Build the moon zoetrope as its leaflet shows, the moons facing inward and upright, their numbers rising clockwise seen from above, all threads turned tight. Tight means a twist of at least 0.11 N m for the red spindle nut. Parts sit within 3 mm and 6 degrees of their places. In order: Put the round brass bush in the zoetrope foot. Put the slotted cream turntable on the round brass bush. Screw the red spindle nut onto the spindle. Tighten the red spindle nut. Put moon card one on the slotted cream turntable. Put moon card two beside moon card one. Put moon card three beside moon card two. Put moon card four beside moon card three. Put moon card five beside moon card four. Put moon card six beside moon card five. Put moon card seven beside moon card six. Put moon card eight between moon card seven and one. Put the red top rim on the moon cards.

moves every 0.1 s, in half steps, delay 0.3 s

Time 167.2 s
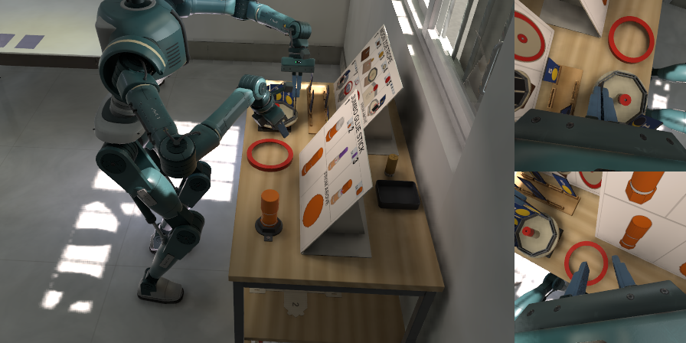C542 R520734558539588527558499418043e454696483 L535742616498587450400500505002e488699701

L500512500
L500510502500498500500
L501506508500484498500
L499502518501466496500
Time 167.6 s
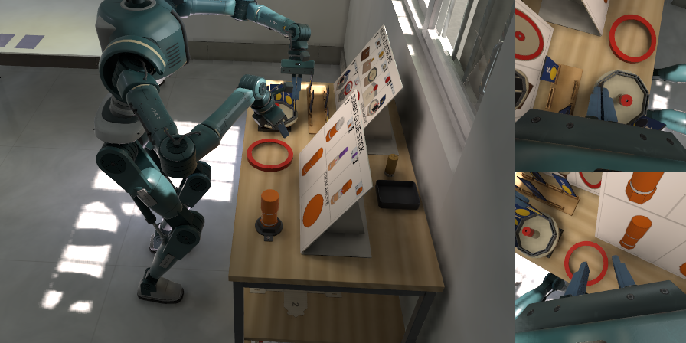C542 R520734558539588527558499418043e454696483 L536744616498587450400500504002e488700701

L497500530501450494500
L496502534501440494500
L492502533501436496500
L488500532503438496500
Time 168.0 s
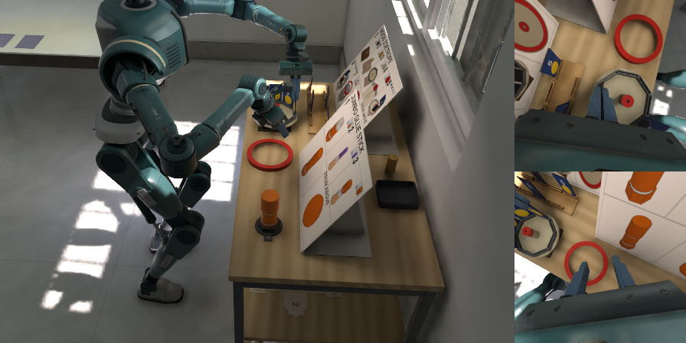C542 R520734558539588527558499418043e454696483 L535745618505587450400502492002e486701704

L487500526503444496500
L490502521503454496500
L494502511502474498500
L499500504500490500500
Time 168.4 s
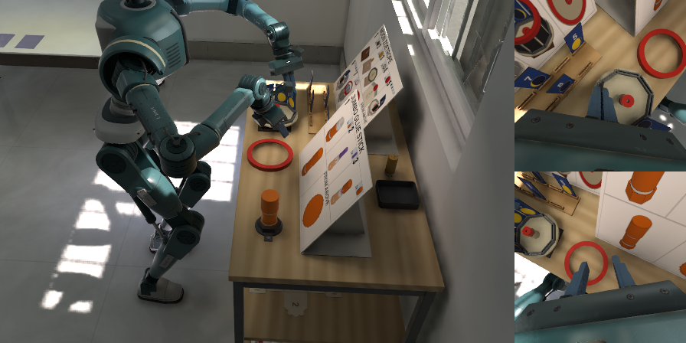C542 R520734558539588527558499418043e454696483 L533745625529586458414505450002e480700713

hold
hold
L502502500500500498512
hold
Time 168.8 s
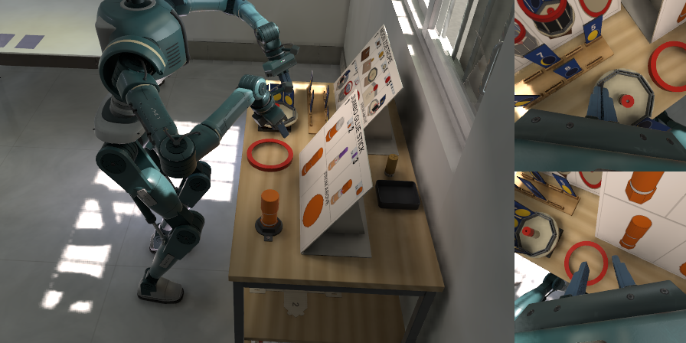C542 R520734558539588527558499418043e454696483 L531745628538586466426506433002e478700714

hold
hold
L500494500500500500510
L505468497500502500500
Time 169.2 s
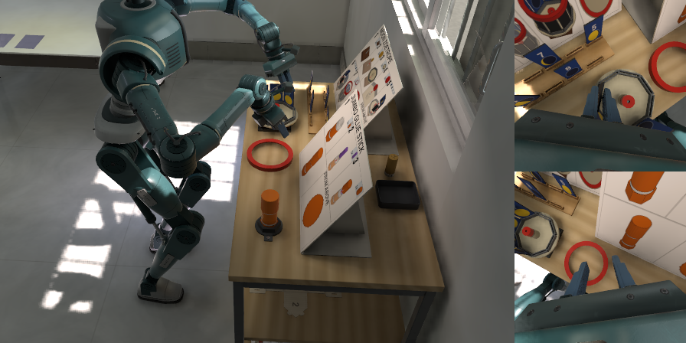C542 R520734558539588527558499418043e454696483 L532745628538586466426506433014e478701714

L516444491500510502500
L544456471499530504500
L573484452499550506500
L587506446497558506500
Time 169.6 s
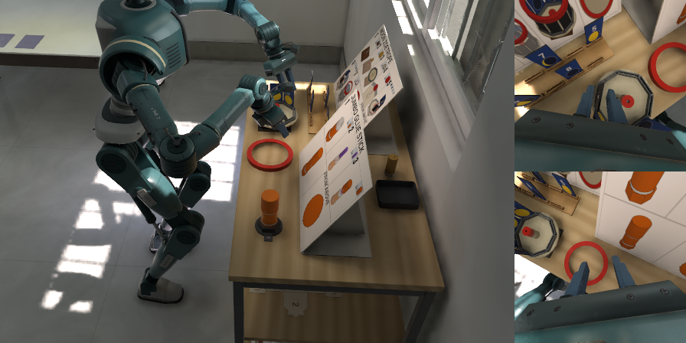C542 R520734558539588527558499418043e454696483 L532743628538586466426507433024e479700714

L584516450497558506500
L573520456497552504500
L564520460499544504500
L557524465500540502500
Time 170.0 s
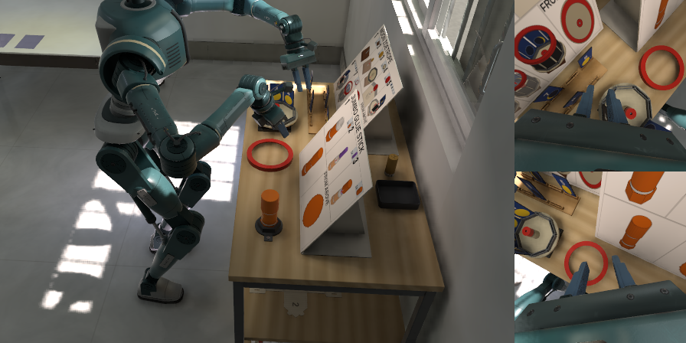C542 R520734558539588527558499418043e455696483 L546738619523587456409503459024e488697703

L548530470498534502500
L536540478498526502500
L520548489500514500500
L507550497
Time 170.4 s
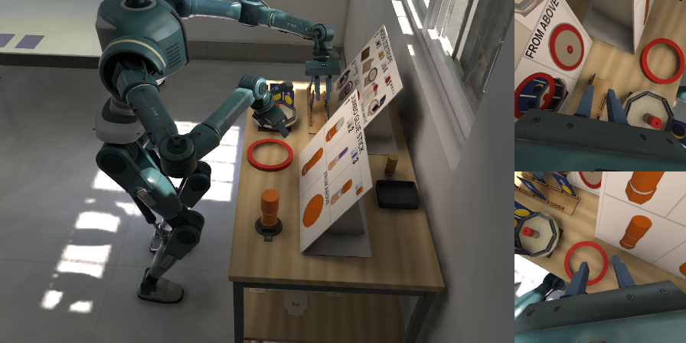C542 R520734558539588527558499418043e455696483 L560742611504587451400501492024e496697681

L502536502
hold
hold
hold
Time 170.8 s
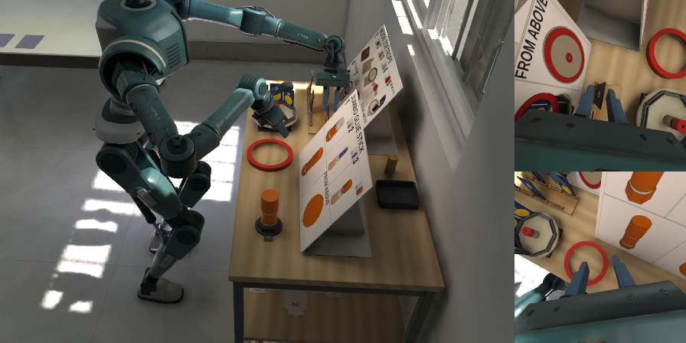C542 R520734558539588527558499418043e455696483 L565753608498586450400500504024e498699665

L498500500500500500476
hold
hold
L498496502
